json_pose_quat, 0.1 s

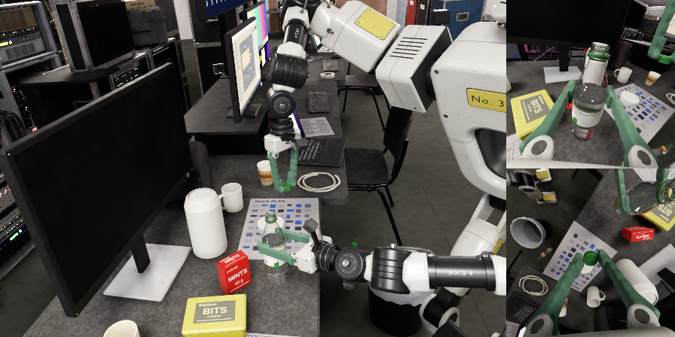R 475 -425 284, 0 0 -100, 100 4 0, 30. L 607 -330 199, 21 -96 -18, -98 -21 0, 58. Camera 1073 339 833, -48 -75 -45, -81 58 -9
{"right": {"position": [0.475, -0.425, 0.284], "rotation": [0.000, 0.694, 0.720, 0.001], "gripper": 0.030}, "left": {"position": [0.607, -0.330, 0.199], "rotation": [0.403, 0.598, -0.480, 0.500], "gripper": 0.058}}

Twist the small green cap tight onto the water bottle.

{"right": {"position": [0.496, -0.409, 0.330], "rotation": [0.000, 0.645, 0.764, 0.001], "gripper": 0.000}, "left": {"position": [0.606, -0.330, 0.200], "rotation": [0.402, 0.598, -0.480, 0.500], "gripper": 0.048}}
